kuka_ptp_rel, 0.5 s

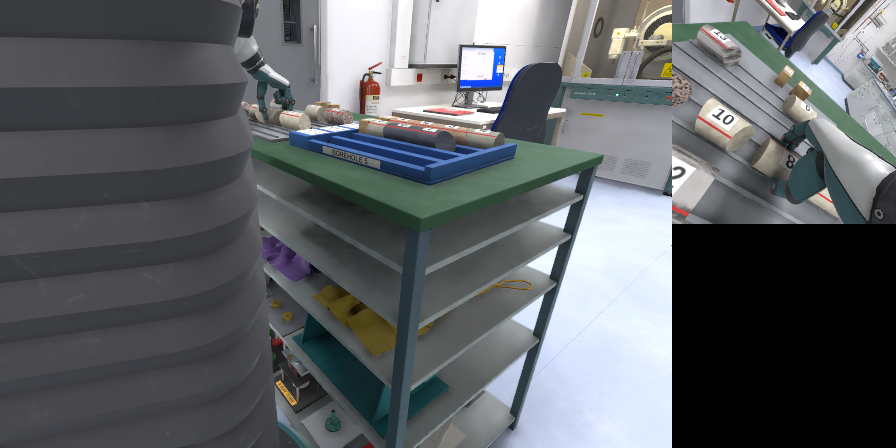R joints 48 -7 34 -41 -74 80, 637 -251 920, 0 0 -100, 39 -92 0, 43, tips 15 19 124, 24 76 125, 6 77 125, -10 40 64, -22 39 58. Torso joints 453. Base. Camera -456 -149 1060, 88 -23 -41, -25 -97 1

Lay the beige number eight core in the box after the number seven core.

PTP_REL {A1 -1.66, A2 0.32, A3 14.06, A4 2.78, A5 -8.22, A6 -10.78}
GRIP(27.1)
SET_thumb({thumb_x 0.8, thumb_y 6.3, thumb_z -3.3})
SET_index({index_x 0.0, index_y -2.9, index_z -1.4})
SET_middle({middle_x -0.1, middle_y -3.8, middle_z -1.5})
SET_ring({ring_x 0.1, ring_y -0.1, ring_z -4.5})
SET_little({little_x 0.5, little_y 0.3, little_z -3.7})
